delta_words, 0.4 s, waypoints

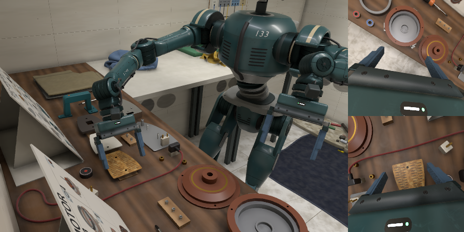R -124 510 667, 29 87 -41, -83 1 -56, 106. L 296 384 572, -28 87 -41, -83 0 56, 110. Base. Camera 558, 2 48 88, 100 -4 0

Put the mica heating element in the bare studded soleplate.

R right 1 down 25 near 7 tipaway 0 L right 0 B500500500
